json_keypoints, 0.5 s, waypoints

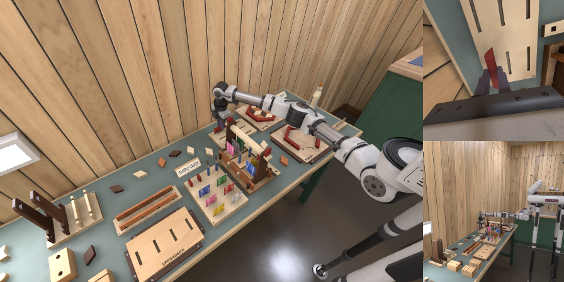R 924 77 66, 0 0 -100, -100 1 0, 17. Base. Camera 258 570 809, 58 -37 -72, -57 -82 -4
{"arm": {"points": [923.5, 77.2, 185.8, 942.2, 76.4, 65.8, 905.3, 76.8, 65.8]}, "base": [0.0, 0.0, 0.000]}

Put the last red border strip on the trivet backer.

{"arm": {"points": [765.8, -39.4, 226.4, 779.7, -43.6, 106.3, 750.7, -36.6, 106.4]}, "base": [-0.1, 0.0, 0.000]}
